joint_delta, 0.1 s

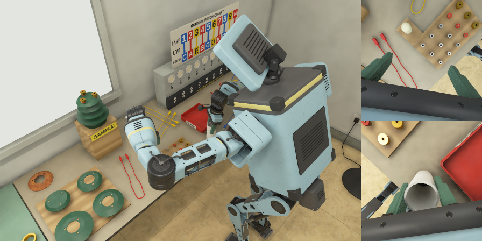R joints 86 8 -80 112 58 -96 36, 361 67 88, 10 17 -98, 87 -49 0, 50. L joints 134 83 -106 109 101 -81 -33, 440 434 207, 12 -20 -97, -85 -53 1, 110. Torso joints 426. Base. Camera -359 894 1163, 56 -48 -68, -67 -74 -3

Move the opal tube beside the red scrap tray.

R495502496497494507496497 L500500500499500500499500 B500500500
